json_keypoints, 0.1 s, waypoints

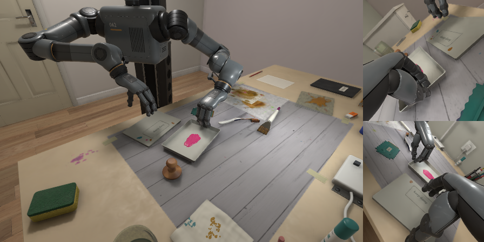R 394 181 830, 1 4 -100, 16 99 4, 96, tips 17 -10 123, 29 102 124, 6 103 125, -18 103 121. L 346 422 775, 14 -7 -99, -88 44 -16, 0, tips 17 -40 123, 24 -55 125, 6 -54 124, -13 -50 120. Camera 937 512 1187, -79 -24 -57, -29 96 0
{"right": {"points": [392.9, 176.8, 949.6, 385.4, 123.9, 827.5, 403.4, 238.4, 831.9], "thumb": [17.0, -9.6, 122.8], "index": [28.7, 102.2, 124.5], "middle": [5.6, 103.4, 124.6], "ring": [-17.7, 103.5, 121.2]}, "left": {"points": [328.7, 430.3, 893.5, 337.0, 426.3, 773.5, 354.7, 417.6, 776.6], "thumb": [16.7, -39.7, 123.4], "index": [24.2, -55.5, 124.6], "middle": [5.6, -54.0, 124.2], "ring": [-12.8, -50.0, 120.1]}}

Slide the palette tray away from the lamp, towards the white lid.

{"right": {"points": [393.7, 177.1, 942.5, 388.5, 138.9, 820.9, 401.8, 224.2, 824.3], "thumb": [17.0, 6.3, 123.5], "index": [27.2, 86.5, 124.8], "middle": [5.6, 87.0, 124.6], "ring": [-16.2, 87.9, 121.1]}, "left": {"points": [327.6, 418.1, 890.4, 335.8, 413.8, 770.3, 353.1, 404.4, 773.5], "thumb": [17.2, -45.2, 121.9], "index": [24.3, -51.5, 123.1], "middle": [5.6, -51.9, 123.2], "ring": [-12.9, -48.5, 119.5]}}
